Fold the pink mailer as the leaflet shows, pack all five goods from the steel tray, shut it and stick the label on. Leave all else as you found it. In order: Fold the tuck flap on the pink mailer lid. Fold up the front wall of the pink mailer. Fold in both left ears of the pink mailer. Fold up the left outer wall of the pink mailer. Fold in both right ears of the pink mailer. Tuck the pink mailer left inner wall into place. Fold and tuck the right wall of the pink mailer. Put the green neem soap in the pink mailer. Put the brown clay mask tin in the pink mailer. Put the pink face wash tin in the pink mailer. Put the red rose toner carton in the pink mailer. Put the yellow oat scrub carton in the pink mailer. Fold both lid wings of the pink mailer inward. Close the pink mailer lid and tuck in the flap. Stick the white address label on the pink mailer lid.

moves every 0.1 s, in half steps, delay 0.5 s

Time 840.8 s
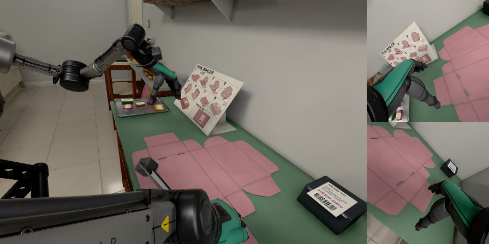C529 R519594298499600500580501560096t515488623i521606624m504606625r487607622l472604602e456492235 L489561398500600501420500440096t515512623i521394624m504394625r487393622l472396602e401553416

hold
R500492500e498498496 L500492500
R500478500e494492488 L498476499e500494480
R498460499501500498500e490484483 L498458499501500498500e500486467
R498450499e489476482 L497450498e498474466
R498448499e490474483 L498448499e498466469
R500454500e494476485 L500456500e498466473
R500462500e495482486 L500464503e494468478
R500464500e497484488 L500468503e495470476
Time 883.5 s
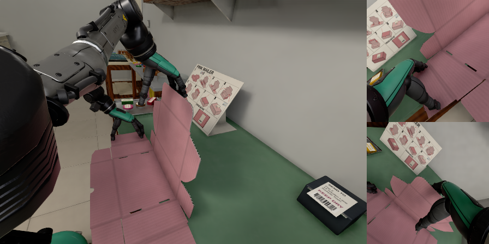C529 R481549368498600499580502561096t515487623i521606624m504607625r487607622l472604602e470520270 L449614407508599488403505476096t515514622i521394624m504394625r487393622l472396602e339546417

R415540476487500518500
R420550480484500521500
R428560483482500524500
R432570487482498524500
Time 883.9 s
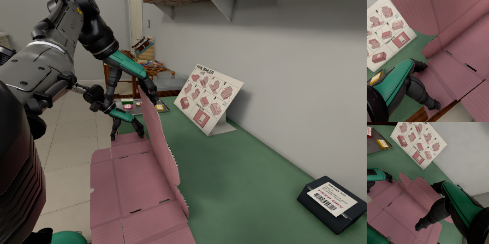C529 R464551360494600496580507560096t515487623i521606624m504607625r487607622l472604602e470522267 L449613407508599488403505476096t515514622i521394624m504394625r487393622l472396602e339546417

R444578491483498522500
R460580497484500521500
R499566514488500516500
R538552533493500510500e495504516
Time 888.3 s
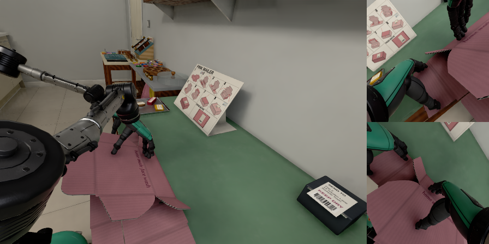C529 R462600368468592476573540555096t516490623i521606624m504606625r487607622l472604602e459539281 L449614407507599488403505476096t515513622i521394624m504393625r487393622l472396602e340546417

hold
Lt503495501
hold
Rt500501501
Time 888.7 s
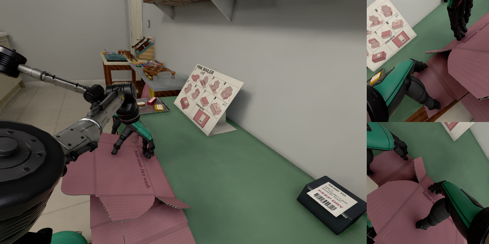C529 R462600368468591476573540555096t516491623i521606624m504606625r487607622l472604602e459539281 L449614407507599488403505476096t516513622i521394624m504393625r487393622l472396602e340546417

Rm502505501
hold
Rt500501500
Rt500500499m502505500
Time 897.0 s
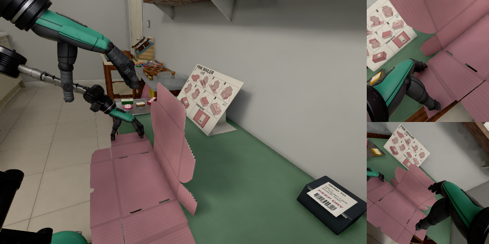C529 R460533336511599509579486560096t515488623i521606624m504607625r487607622l472604602e469517243 L449613407508599489403505476096t515514622i521394624m504394625r487393622l472396602e340546417

Lm500499500
hold
hold
hold
Lm499499501
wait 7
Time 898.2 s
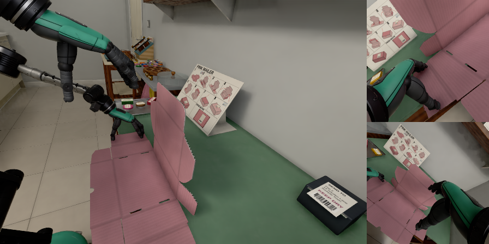C529 R460533336511599509579486560096t515488623i521606624m504607625r487607622l472604602e469517243 L449613407508599488403505476096t515513622i521394624m504394625r487393622l472396602e339546417

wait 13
Lm500499500
hold
hold
Lm500499501
hold
hold
hold
hold
hold
hold
hold
hold
hold
hold
Lm499499500
hold
hold
hold
hold
Lm500499500
hold
hold
hold
hold
hold
hold
hold
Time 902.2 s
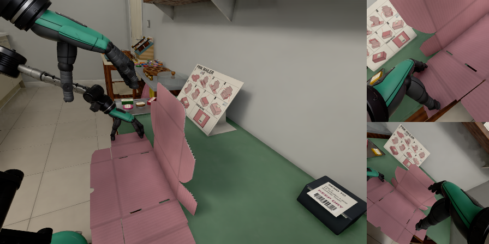C529 R460533336511599509579486560096t515488623i521606624m504607625r487607622l472604602e469517243 L449613407508599488403505476096t515513622i521394624m504394625r487393622l472396602e339546417

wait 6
Lm499499501
hold
Lt502495501
L497528500500500497500
L492510497504508495500
L489488492509520494500
L497480480510526493500
R500504503501500498500 L509478472512530494500t499501501m501501500
R504538521506504489500e499512512 L516486465514532495500t498503501
R509578544511506478500 L521492463514532495500t498503500
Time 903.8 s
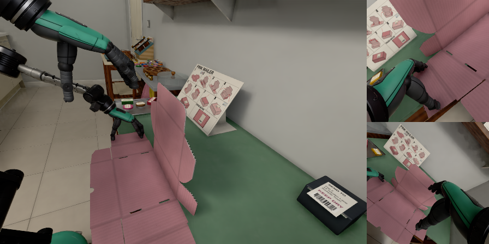C529 R460533336511599509579486560096t515488623i521606624m504607625r487607622l472604602e469517243 L449613407508599489403505477096t516513622i521394624m503393626r487393622l472396602e339546417

R502598544515508474500 L522498461514532495500
R484602528516508472500 L523498462514532495500
R468602506517508470500e482558511 L522496461514532495500
R458602489517508470500e476558505 L521496458514532495500
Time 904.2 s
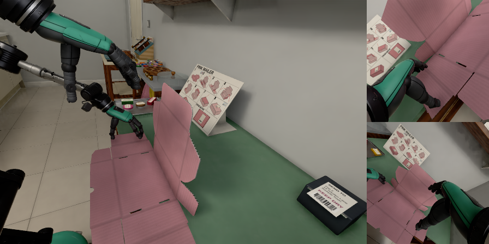C529 R461537339514598510579482558096t515488623i521606624m504607625r487607622l472604602e469518244 L450610401510599497400510501096t516511623i521394624m504393626r487393622l472396602e340542420

R453602457516508472500e469558484 L520498460514532495500
R447602430516508472500e463554469 L522496461514532495500
R455602443518508473500 L522498461514532498500
R468600473518508473500e448572499 L523498460512532497500
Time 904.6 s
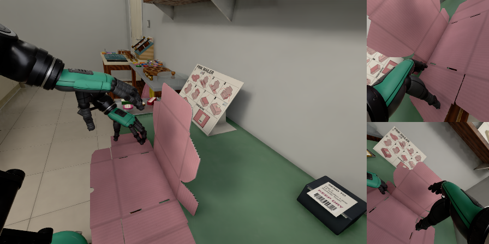C529 R460555346532593518577463552096t515488623i521606624m504607625r487607622l472604602e467527248 L454609395513599504403512523096t515512623i521394624m504393626r487393622l472396602e344543419

R474600491515508474500e431582498 L522500461514532495500
R475596496512508477500e422578497 L522498464514530495500
R482584501509504484500e439556504 L528500463512530497500
R491574506503502492500e464536515 L533508462512528497500
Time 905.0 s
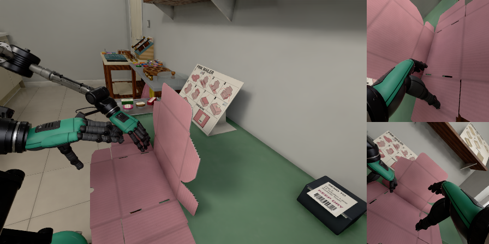C529 R450579335554579528569439539096t515488623i521606624m504607625r487607622l472604602e459542245 L460608385518598512414510550096t515512623i521394624m504393626r487393622l472396602e353545419

R503562510e480520520 L536514465511526496500
R512550514e490512517 L537518468510522497500
R525528516e500502513 L526522479506514499500
R534506518e511494508 L513528490503508500500
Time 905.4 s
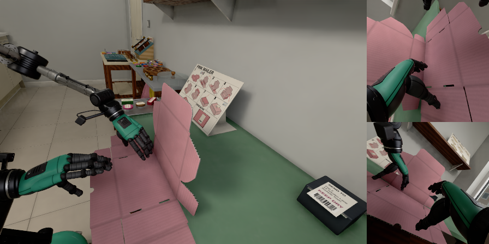C529 R446597334567567532561426529096t515488623i521606624m504607625r487607622l472604602e447556244 L464608378523596516427507568096t515512623i521394624m504393626r487393622l472396602e358545418

R535484516 L505530496
R528472513 L500532497
R518462509500500503500t501502501 L494532501t502499501
R517454508499500504500 Lt504498501
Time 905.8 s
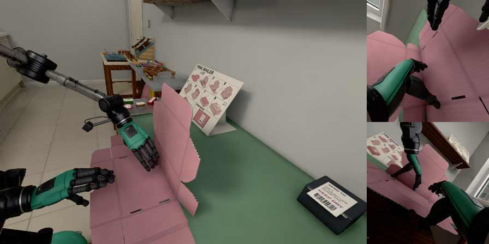C529 R448610337569565532559424528096t515488623i521606624m504607625r487607622l472604602e442561249 L473612370528594519441501581096t515512623i521394624m504393626r487393622l472396602e370548413

R520452510499500504500t502507502 Lt506497501m501501499
R525452514499500504500t502509503 Lt507497501
R534456515499500504500t502510503e523480500 Lt508496502i504500500
R537460518498500503500t503509503e523478502 Lt509496502i505500500
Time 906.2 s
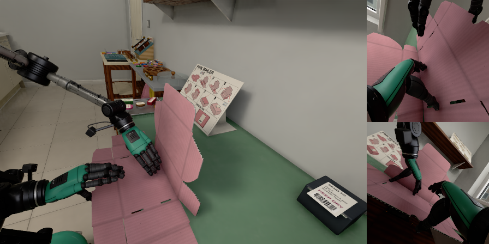C529 R452606339568566532559425529096t513484621i521606624m504607625r487607622l472604602e444559249 L474614369531593519442503582096t511514622i518394624m503393626r487393622l472396602e372549412

R541468519e519482504 Lt509496502
R544476521500502503500t502509503e516484505 Lt510497502i506501501
R549486522 Lt509499500
R552494524t502511503 Lt510501500i507502501
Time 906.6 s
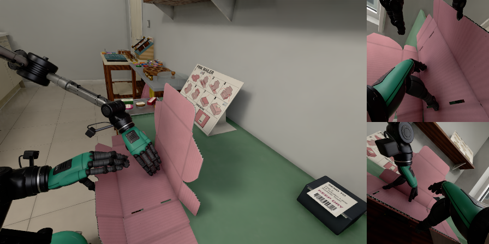C529 R457596341565569531562427530096t514485622i521606624m504607625r487607622l472604602e449555247 L474614369531593518443503582096t511514621i518394624m504394625r487393622l472396602e371549412

R550506523500500500500t502511503 Lt510502499
R549514522t502512503 Lt508503500i507502501
R546522519 Lt510502500i507502501
R542530517t502509502 Lt508501500
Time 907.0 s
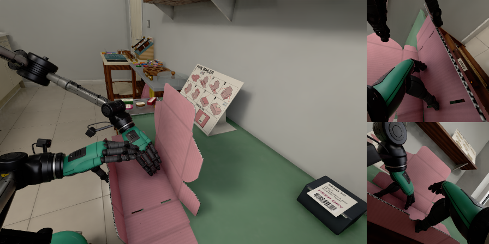C529 R464591345565570531563428530096t515484622i521606624m504607625r487607622l472604602e452552247 L474614370531593519443503582096t512514622i519393624m504394625r487393622l472396602e371549412

R527524510t501507502e505500514 Lt510501499i507501500
Rt501506501 Lt508500499i507501500
R513512502t502506501 Lt508499500
Rt502504500 Lt504498500i508503501
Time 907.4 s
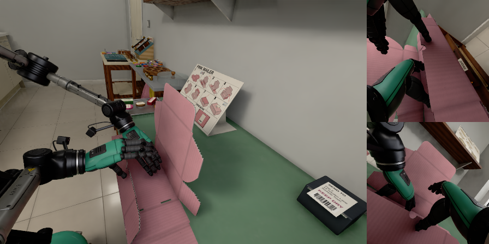C529 R475593350564570531563429530096t516488623i521606624m504607625r487607622l472604602e453551250 L474614369531593518443503582096t513516621i520395624m504394625r487393622l472396602e372549412

Rt502504501 Lt505498501i508504502
R512508501t502504501 Lt504497501i508505502
R496496495 Lt505497502
R477484488 Lt506496502i508506502
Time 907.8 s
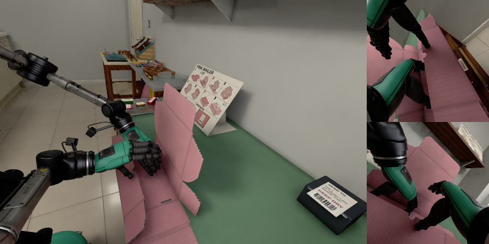C529 R476595351563571531564430530096t514488622i521606624m504607625r487607622l472604602e454550251 L474614370532593518442504582096t513516620i520393623m504394625r487393622l472396602e372549411

R462480481
R452484477 Lt503494502i507507502
R450498477e489508492 Lt505493502i507508502
R451508478e489508494 Lt506493503
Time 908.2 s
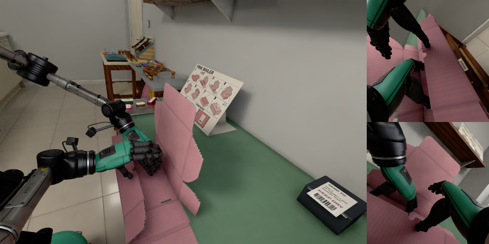C529 R477595351563571530564430530096t515486622i521606624m504607625r487607622l472604602e454550251 L474614370532593518442504581096t512516620i521394624m504394625r487393622l472396602e371549412

R468512479493494510500 Lt504491503i506510502
R492510481486488522500t499498500 Lt505491503i506512503
R503506482485486526500t499496500 Lt506490503i505514504
R503506482484484528500 Lt506489504i505517505
